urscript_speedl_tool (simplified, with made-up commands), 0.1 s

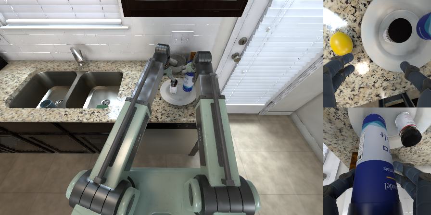R 178 522 647, 1 78 62, -100 0 3, 59, tips 0 -43 145, 12 34 147, -12 33 147. L 21 587 620, 6 98 16, 93 0 -37, 84, tips 0 51 146, 12 -50 147, -12 -50 146. Camera 727, 0 81 58, 100 0 0

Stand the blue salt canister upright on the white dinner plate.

right: speedl(in_tool([0.065, 0.037, 0.085, -0.09, 0.00, -0.11]), a=5)
right: rq_move(166)
right: set_thumb([0.000, 0.000, 0.000])
right: set_index([0.000, 0.000, 0.000])
right: set_middle([0.000, 0.000, 0.000])
left: speedl(in_tool([-0.050, -0.118, -0.042, 0.00, 0.00, 0.00]), a=5)
left: rq_move(83)
left: set_thumb([0.000, 0.000, 0.000])
left: set_index([0.000, 0.000, 0.000])
left: set_middle([0.000, 0.000, 0.000])
